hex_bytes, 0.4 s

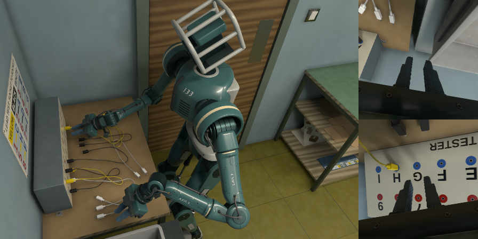R -434 1079 968, -90 44 -5, 13 16 -98, 22. L -140 1014 506, -64 73 -22, 32 0 -95, 22. Base. Camera 1176, 6 70 71, 100 -8 0

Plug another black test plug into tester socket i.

9EC7447996C9BE88D0CCF800800800800800800CCF800800800
